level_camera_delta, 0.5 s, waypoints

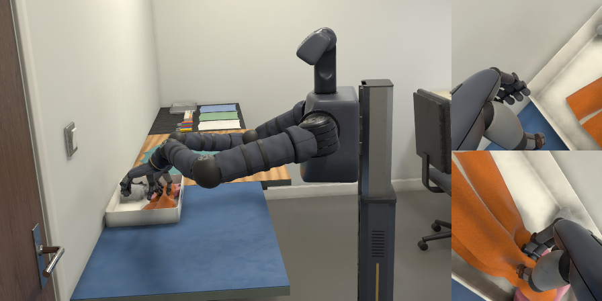R -278 709 2025, 18 97 19, -97 20 -12, 3, tips 15 38 123, 21 56 125, 4 55 125, -13 52 122, -27 53 110. L -338 627 1799, -20 98 6, 94 21 -27, 60, tips 15 -9 125, 21 -85 125, 4 -84 126, -12 -85 121, -27 -87 109. Base. Camera 748, -1 26 97, 100 6 0

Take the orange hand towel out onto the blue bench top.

R500486499509498487497t501513495i499490497m500497498r501498499l500500500 L500500500500500500499t500500500i500500501m500500500r500500500l500499500 B500500500
